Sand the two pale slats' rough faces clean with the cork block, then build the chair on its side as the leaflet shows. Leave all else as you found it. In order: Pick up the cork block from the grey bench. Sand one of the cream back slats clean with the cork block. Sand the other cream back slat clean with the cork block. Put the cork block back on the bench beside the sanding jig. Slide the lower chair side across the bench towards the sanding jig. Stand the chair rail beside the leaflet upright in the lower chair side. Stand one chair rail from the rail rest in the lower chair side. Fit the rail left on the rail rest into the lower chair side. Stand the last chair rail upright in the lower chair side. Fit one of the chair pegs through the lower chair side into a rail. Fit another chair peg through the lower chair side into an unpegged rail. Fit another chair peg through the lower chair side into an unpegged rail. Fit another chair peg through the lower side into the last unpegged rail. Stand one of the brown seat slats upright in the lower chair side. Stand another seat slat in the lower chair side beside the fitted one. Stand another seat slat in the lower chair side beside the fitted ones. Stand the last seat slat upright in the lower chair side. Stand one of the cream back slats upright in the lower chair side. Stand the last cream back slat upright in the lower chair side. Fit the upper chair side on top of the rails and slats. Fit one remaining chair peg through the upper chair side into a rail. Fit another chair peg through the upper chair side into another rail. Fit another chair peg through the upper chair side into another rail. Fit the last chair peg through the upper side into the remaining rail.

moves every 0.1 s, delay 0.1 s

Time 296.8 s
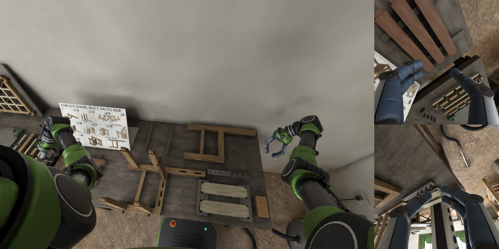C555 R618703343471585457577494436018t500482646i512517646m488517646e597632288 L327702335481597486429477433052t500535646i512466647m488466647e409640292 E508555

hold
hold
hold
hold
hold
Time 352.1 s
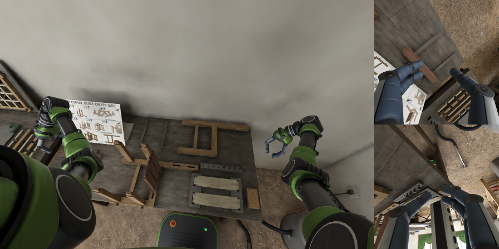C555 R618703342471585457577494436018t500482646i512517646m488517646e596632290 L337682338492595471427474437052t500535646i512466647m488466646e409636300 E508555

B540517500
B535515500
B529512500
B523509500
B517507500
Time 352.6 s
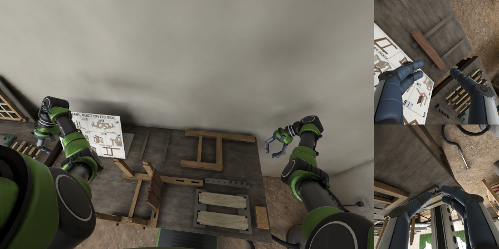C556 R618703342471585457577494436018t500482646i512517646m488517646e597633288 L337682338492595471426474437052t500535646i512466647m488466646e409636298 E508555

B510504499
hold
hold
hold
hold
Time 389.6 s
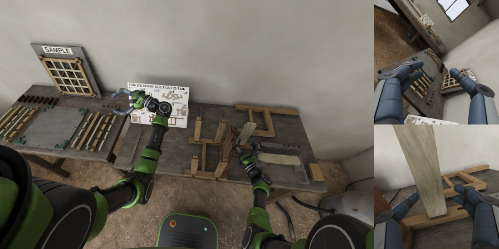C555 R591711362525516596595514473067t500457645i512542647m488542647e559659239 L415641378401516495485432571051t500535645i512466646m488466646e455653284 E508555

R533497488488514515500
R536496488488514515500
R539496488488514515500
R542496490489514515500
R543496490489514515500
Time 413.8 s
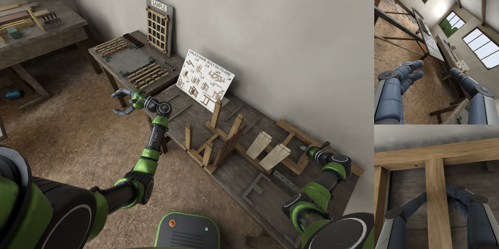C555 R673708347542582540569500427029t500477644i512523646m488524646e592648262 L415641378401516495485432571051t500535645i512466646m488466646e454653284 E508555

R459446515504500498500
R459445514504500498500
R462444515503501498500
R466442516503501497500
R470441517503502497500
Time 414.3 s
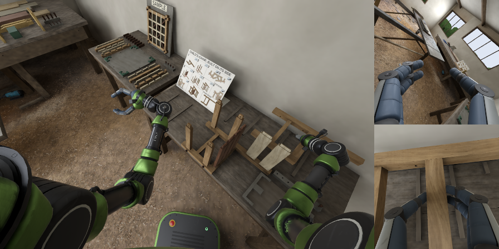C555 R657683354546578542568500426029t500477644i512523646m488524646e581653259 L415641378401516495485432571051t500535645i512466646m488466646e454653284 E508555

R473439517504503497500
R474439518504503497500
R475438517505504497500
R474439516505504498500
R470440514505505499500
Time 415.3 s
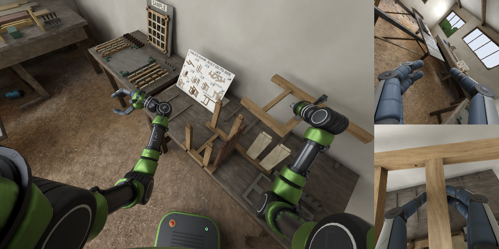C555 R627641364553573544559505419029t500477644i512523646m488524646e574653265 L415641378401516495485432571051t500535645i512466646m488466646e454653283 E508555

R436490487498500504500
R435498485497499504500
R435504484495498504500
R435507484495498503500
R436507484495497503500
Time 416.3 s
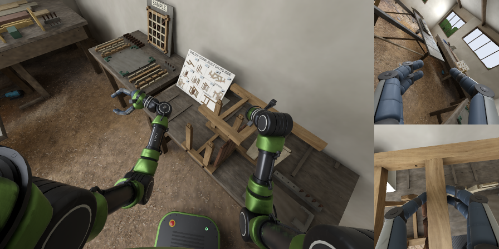C555 R575644352545581538565499424029t500477644i512523646m488524646e558657254 L415641378401516495485432571051t500535645i512466646m488466646e455653284 E508555

R446505487499494501500
R458509490500495501500
R475509493
R488505496
hold
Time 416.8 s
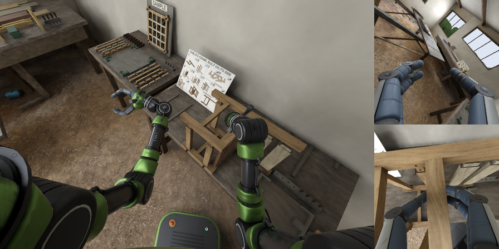C555 R559647349543582539569498428029t500477644i512523646m488524646e556658249 L415641378401516495485432571051t500535645i512466646m488466646e455653284 E508555

hold
R500498498501500501500
hold
R500499498502500502500
R501502498502500504500
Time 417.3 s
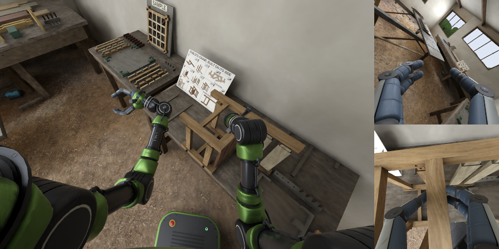C555 R559648348542582540569499428029t500477644i512523646m488524646e556658248 L415641378401516495485432571051t500535645i512466646m488466646e455653284 E508555

R502503497502500504500
hold
hold
hold
R499498499
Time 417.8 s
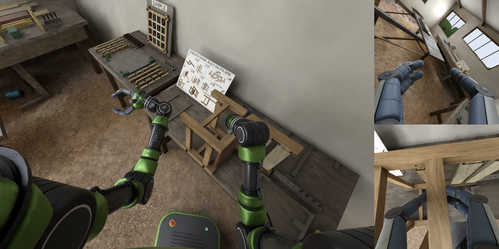C555 R559649348539583541569502428029t500477644i512523646m488524646e556658246 L415641378401516495485432571051t500535645i512466646m488466646e455653284 E508555

hold
R499499499501501500500
R499500499
R499502499
R500503499
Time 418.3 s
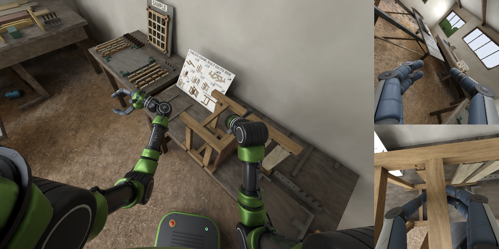C555 R559650349540582540569502427029t500477644i512523646m488524646e556658246 L415641378401516495485432571051t500535645i512466646m488466646e455653284 E508555

R500504499500500500500
R500504498
R499505498
R499505498
R499505498501500500500
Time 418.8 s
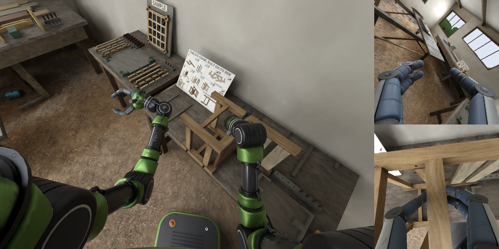C555 R559653348540582540569502427029t500477644i512523646m488524646e556658244 L415641378401516495485432571051t500535645i512466646m488466646e455653284 E508555

R500505499
R500505499t500529487i500475490m500475490
R500505499
R500505498
R499505498
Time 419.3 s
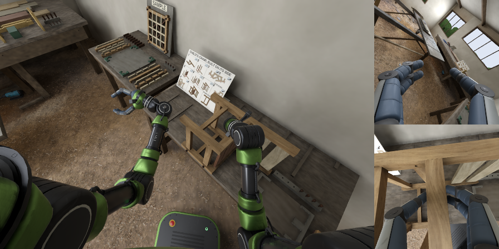C555 R559656349540582540569502427029t500477644i512523646m488524646e557659242 L415641378401516495485432571051t500535645i512466646m488466646e455653284 E508555

R499503498
hold
R500502499
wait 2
R500498499
hold
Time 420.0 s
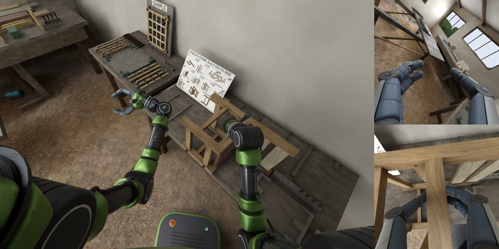C555 R559656349541582541569502427029t500477644i512523646m488523646e557659242 L415641378401516495485432571051t500535645i512466646m488466646e455653284 E508555

hold
R499498499501500500500
hold
R500498498
hold
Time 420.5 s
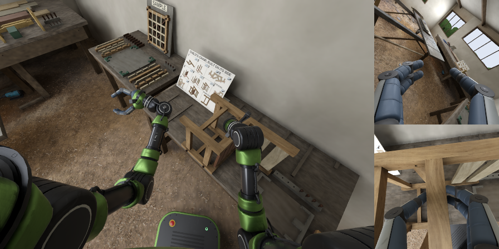C555 R559656349541582541569502428029t500477644i512523646m488523646e557659242 L415641378401516495485432571051t500535645i512466646m488466646e455653284 E508555

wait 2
R500499499500500500500t500524491i500480493m500480493
Rt500509497i500492498m500492498
Rt500499500i500501500m500501500
Rt500498500i500502500m500502500
Rt500498500i500503500m500503500
Rt500497500i500504500m500504500
Rt500491500i500508500m500508500
hold
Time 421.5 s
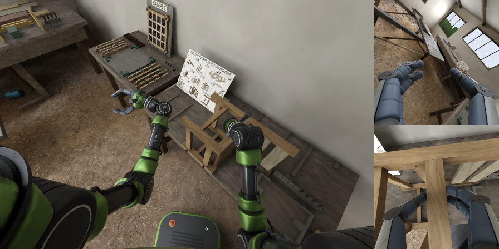C555 R559656349541582541569502428038t500472645i512528646m488528646e557659242 L415641378401516495485432571051t500535645i512466646m488466646e455653284 E508555

hold
hold
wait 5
R501500498
hold
hold
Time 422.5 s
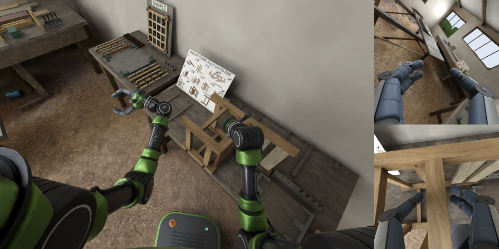C555 R560656349541582541569502428051t500465645i512534646m488534646e557659242 L415641378401516495485432571051t500535645i512466646m488466646e455653284 E508555

R500499499
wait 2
L486481501505497500500
L471464503510493500500
L459449505514491499500m500500501
L456446506515490499500
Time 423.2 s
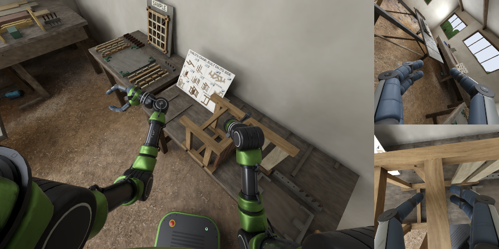C555 R560656349541582541569502428051t500465645i512534646m488534646e557659242 L408632379402517490481426564052t500535645i512466646m488466646e453651289 E508555

L456445506516490500500
L456444505516490500500
L457445505516490500500
L457444505516490500500
L457445505515490500500
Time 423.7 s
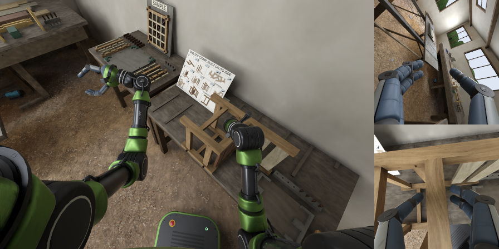C555 R560656348541582541569502428051t500465645i512534646m488534646e557659242 L387607382405522479471413539052t500535645i512466646m488466647e448642304 E508555

L456444505515490500500
L456445505515490500500
L459447504515491500500
L471462502511494500500
L485479500506497500500
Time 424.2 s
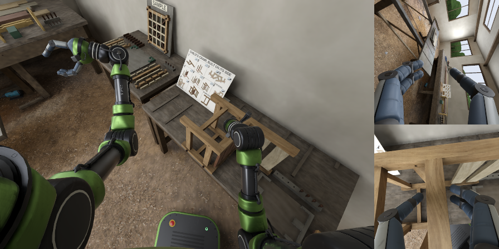C555 R560656348541582541569502428051t500465645i512534646m488534646e557659241 L372588384408527472468407518052t500535645i512466646m488466647e439628320 E508555

hold
hold
R501499499500500501500
hold
hold
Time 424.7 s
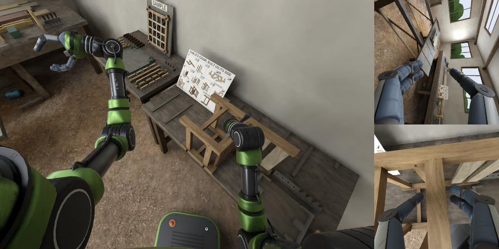C555 R560656348540582540569502428051t500465645i512534646m488534646e557659242 L370586384408527472467407517052t500535645i512466646m488466647e438627321 E508555

hold
hold
hold
L503499498
hold
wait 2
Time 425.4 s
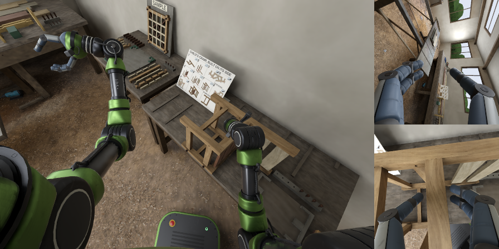C555 R560656348540582540569502428051t500465645i512534646m488534646e557659242 L371586384408527472468407517052t500535645i512466646m488466647e439627321 E508555

hold
R498491493500501500500t500507500i500493500m500493500
R499482488500502499500t500511500i500488500m500488500
R516477487502506498500t500511500i500488500
R538477488503511497500t500508500i500489500m500489500
R557481487503515494500t500503499i500499499m500499499
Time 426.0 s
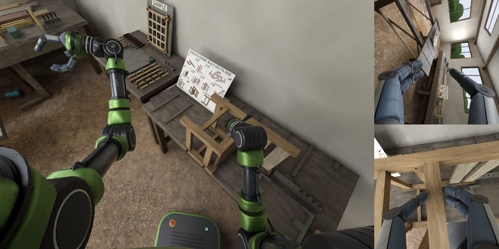C555 R564649345544581539565502424030t500474645i512521646m488522646e557659242 L371586384408527472467407517052t500535645i512466646m488466647e439627320 E508555

R564484485503517490500t500508498i500496499m500496499 L502498498
R564488481502517486500t500507498i500496499m500496499
R562490478502518484500t500502501i500497501m500497501
R560493476502518483500t500501502m500498501
R559495474503519484500t500507498i500494498m500494498
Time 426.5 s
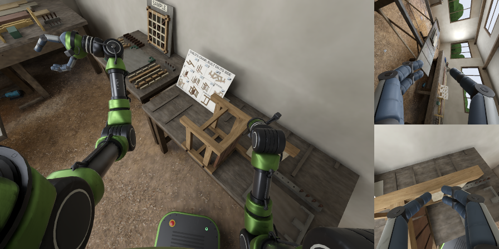C555 R591644338566570529544496410020t500481645i512518646m488518646e558659239 L371586384408527472468407517052t500535645i512466646m488466647e438627321 E508555

R559499471504519485500t500501500i500499500m500499500
R560501469505520487500t500507498i500494499m500494499
R560506467507520490500t500497501i500503501m500503501
R558510466509520494500t500497502m500502501
R556516464510520497500t500496502
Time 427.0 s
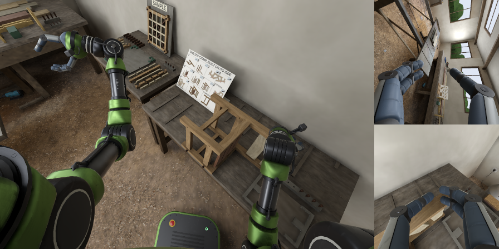C555 R618645324582556511513500401016t500483645i512516646m488516646e556659229 L371586384408527472468407517052t500535645i512466646m488466647e438627321 E508555

R553521463511520501500
R550529463512520504500
R546534464512520506500
R541541466510520508500
R536546468508519509500
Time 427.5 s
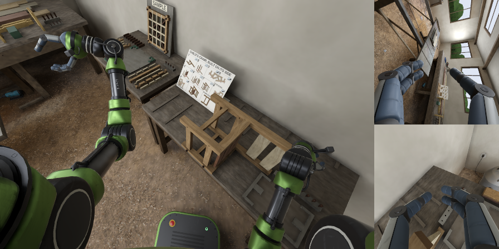C555 R637657310580561497486514402018t500482646i512517646m488517646e551658224 L371586384408527472467407517052t500535645i512466646m488466647e439627321 E508555

R531553472505517510500
R526558475502515510500
R521562480498512509500
R516564484495509507500
R511566488493504505500
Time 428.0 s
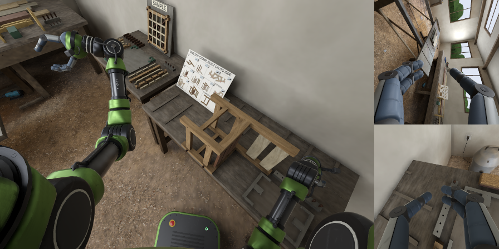C555 R648684300568571481463511408018t500482646i512517646m488517646e550658227 L371586384408527472467407517052t500535645i512466646m488466647e438627321 E508555

R506567491492500504500
R502568492492496503500
R499564493493494502500
R498545494
R498524496498497500500
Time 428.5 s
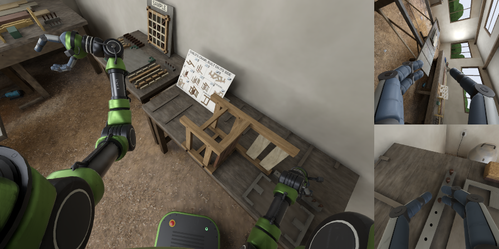C555 R649708297567571477467500406018t500482646i512517646m488517646e550658228 L371586384408527472468407517052t500535645i512466646m488466647e438627321 E508555

hold
R499501499
hold
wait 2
R500503500
R500507500
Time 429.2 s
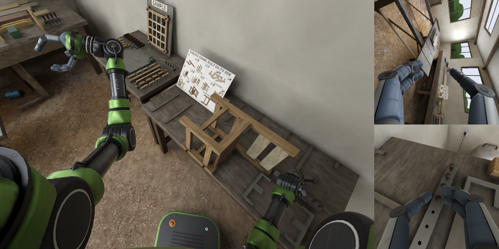C555 R648711297567571478468500405018t500482646i512517646m488517646e550658227 L371586384408527472468407517052t500535645i512466646m488466647e438627321 E508555

R500510500500499500500
R500510500
R500509499
R500507499
R500505499
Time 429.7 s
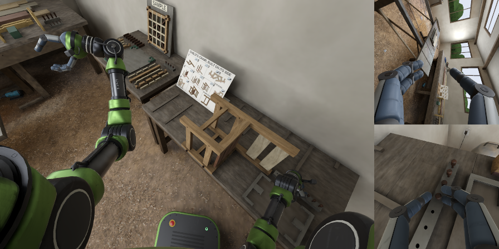C555 R648715297567571478469500405018t500482646i512517646m488517646e550658228 L371586384408527472468407517052t500535645i512466646m488466647e438627321 E508555

hold
hold
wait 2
Rt500505500i500497500m500496500
R500499498i500496500
Rt500506500m500495500
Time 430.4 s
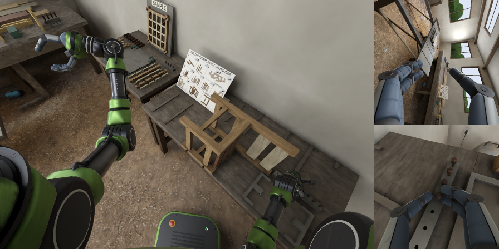C555 R648715297567571478469500405012t500485646i512515646m488514647e550658228 L371586384408527472468407517052t500535645i512466646m488466647e438627321 E508555

Rt500506500i500496500m500495500
R500500499t500506500i500496500m500495500
Rt500501500i500496501m500500499
Rt500502499i500501500m500499499
Rt500506498i500498499m500496499
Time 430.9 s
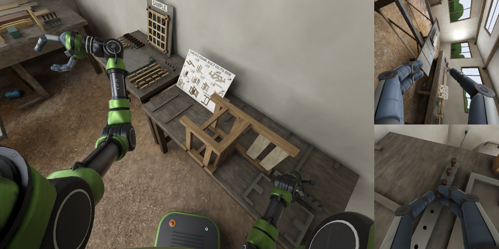C555 R648715297567571478469500405006t500489646i512512647m488512646e550658228 L371586384408527472467407517052t500535645i512466646m488466647e439627321 E508555

Rt500509496i500496497m500493498
Ri500495498
Ri500495498
hold
Rt500506498
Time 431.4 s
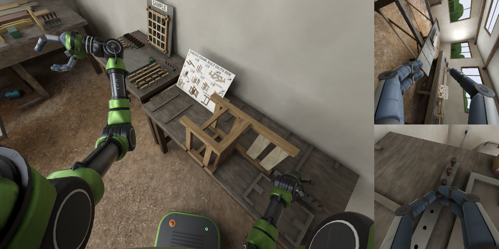C555 R648715297567571478469500405003t500491645i512512646m488511647e550658228 L371586384408527472468407517052t500535645i512466646m488466647e438627321 E508555

hold
hold
Rt500503499i500497499m500497499
Rt500500499i500500501m500501500
Rt500499500i500502500m500502500
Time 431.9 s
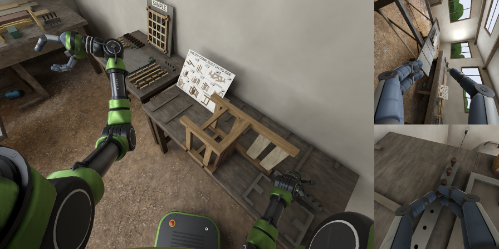C555 R648715297567571478469500405005t500490646i512512646m488512647e550658228 L371586384408527472468407517052t500535645i512466646m488466647e438627321 E508555

Rt500498500i500503500m500503500
Rt500497500i500504500m500504500
Rt500493500i500506500m500505500
Ri500503500m500503500
Ri500501500
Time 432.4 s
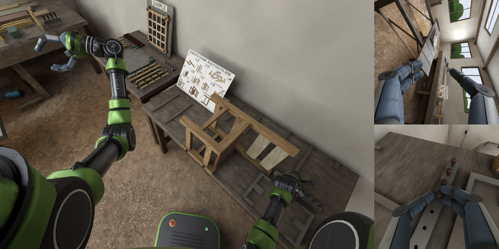C555 R648715297567571478469500405016t500484645i512518647m488517647e550658228 L371586384408527472468407517052t500535645i512466646m488466647e438627321 E508555

Rt500498500i500499500
hold
hold
hold
R500499498
R501499497
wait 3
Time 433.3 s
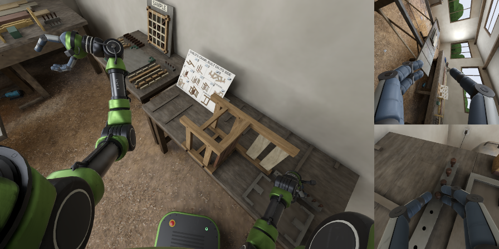C555 R648715297567571478469500405018t500482646i512517647m488517647e550658228 L371586384408527472468407517052t500535645i512466646m488466647e438627321 E508555

Rt500504500i500496500m500495500
Rt500505500i500495500m500494500
Rt500505500i500495500m500494500
Rt500505500i500495500m500494500
Rt500505500i500495500m500494500
Rt500500499i500495500m500499499
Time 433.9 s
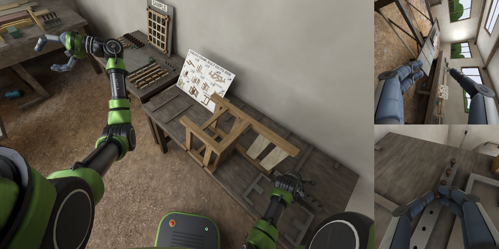C555 R648715296567571478469500405007t500487646i512511647m488511648e550658228 L371586384408527472468407517052t500535645i512466646m488466647e438627321 E508555

Ri500495500
Rt500505498i500499499m500495498
Rt500509497i500498498m500492498
Rt500510497i500497498m500492498
Ri500496498
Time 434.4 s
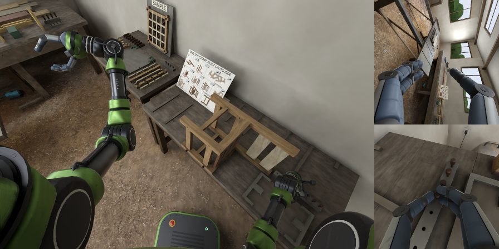C555 R648715297567571478469500405004t500489645i512509646m488511647e550658228 L371586384408527472468407517052t500535645i512466646m488466647e438627321 E508555

Rm500491497
Ri500495498
hold
hold
R500498499499500498500m500490496
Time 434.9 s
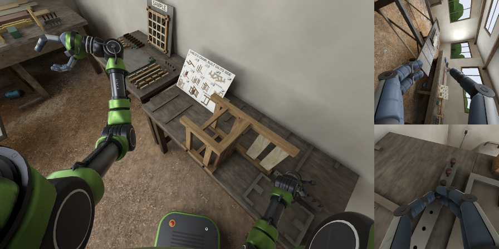C555 R648715296567571478469500405003t500489645i512508646m488511648e550658228 L371586384408527472468407517052t500535645i512466646m488466647e438627321 E508555

R501496499498500495500
R501494499497500493500
R502494498498500493500t500508497
R502494498499500495500
R503495497
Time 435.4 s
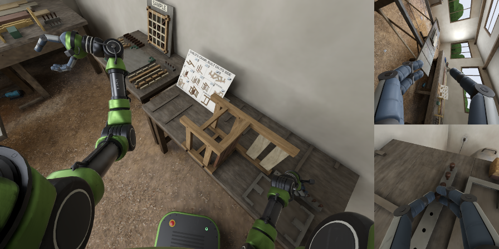C555 R649713296572565476469500405003t500489645i512508646m488510647e550658227 L371586384408527472467407517052t500535645i512466646m488466647e439627321 E508555

R503494498
R503493498t500509497m500490496
R502489499m500489496
R501486499
R500488499i500496498
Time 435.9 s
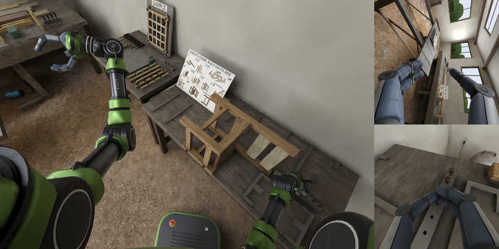C555 R650710296573564476469500405000t500493644i512507646m488507647e549658227 L371586384408527472468407517052t500535645i512466646m488466647e438627321 E508555

Rt500503499i500498499m500496498
hold
hold
hold
R499500500496500499500
